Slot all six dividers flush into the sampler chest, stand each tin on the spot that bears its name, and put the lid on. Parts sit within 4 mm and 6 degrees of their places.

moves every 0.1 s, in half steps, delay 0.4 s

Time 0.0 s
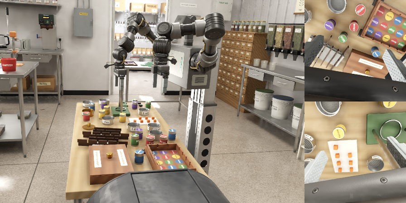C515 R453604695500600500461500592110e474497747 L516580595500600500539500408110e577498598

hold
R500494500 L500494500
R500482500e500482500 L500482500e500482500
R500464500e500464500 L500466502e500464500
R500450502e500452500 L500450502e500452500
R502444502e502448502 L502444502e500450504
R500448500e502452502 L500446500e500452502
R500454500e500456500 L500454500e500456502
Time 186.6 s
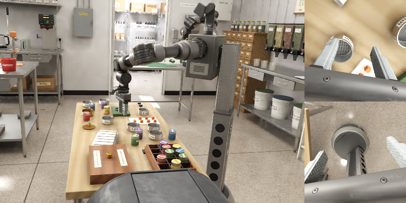C515 R570565836500600500579500562110e625478861 L464631648500600500448500586060e493537602

L439498590500510500500e460496600
L447498577500508502500
L459498561500506502500
L477500539
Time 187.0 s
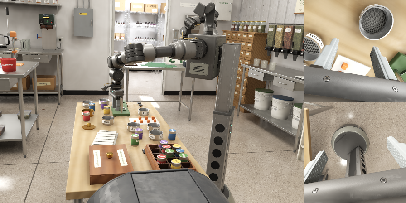C515 R570565835500600500579500562110e625478861 L450631668500600500456500590060e480539622

L490500515
hold
L500500498502502500500
hold
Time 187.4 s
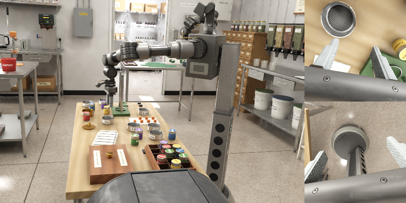C515 R570565836500600500579500562110e625478861 L440631685500600499462501592060e473539641

L500500500500500500500
hold
B500500507
B500500519
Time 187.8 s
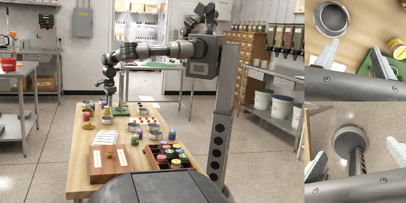C515 R570565835500600500579500562110e625478861 L438631687500600500463500593060e472539643

B500500534
R498498496 L499500494 B500500546
B500500556
R498500496 B500500564
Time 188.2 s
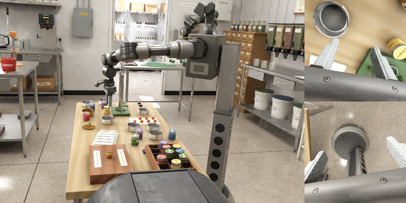C515 R569565836500600500578500562110e624478861 L438631686500600500462500593060e473539642

L500500498 B500500571
R500500500 B500500575
L502500498 B500500574
B500500574
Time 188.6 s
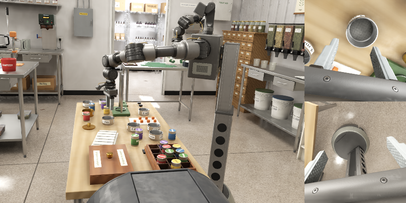C515 R551565828500600500568500573110e598478862 L445631660500600500448500586060e488539619

B500500570
B500500563
L500500502 B500500554
B500500543
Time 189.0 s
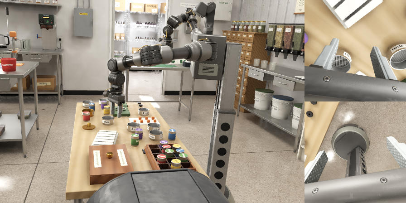C515 R531565815500600500552500585110e573478858 L459631630500600500433500574060e507539601

L499500504 B500500530
L499498504 B500500517
R503500506 L497498504
hold
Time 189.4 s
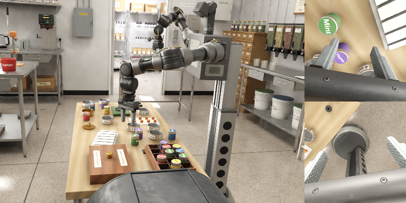C515 R513565799500600500535500594110e546478849 L479631603500600500420500559060e531539583

hold
hold
hold
L507504491500498500500
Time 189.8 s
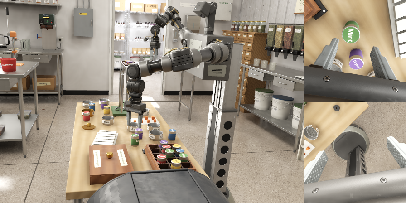C515 R508565793500600500529500596110e538478845 L486631596500600500416500554060e539539579

L514512486
L514528486500498500500
L509542491
L505544495500498500500
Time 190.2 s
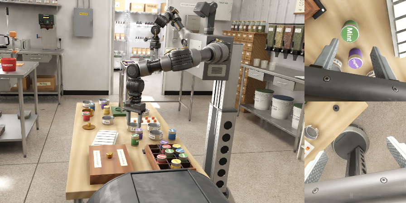C515 R509565794500600500529500596110e539478846 L485631596500600500416500555060e539539579

L502536500
L500518500
hold
hold
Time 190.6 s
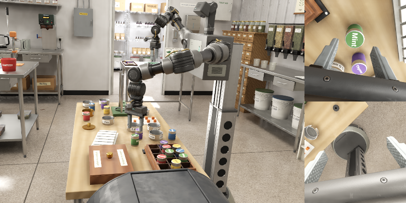C515 R509565794500600500529500596110e539478846 L488636594500600500416500554060e540542579

hold
L500500500
L500504502
L500506502
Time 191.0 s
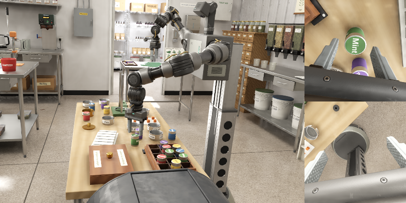C515 R509565794500600500529500596110e539478846 L488641594500600500415500553060e540545579

L500508502
L502510502
L502512502
L500512500
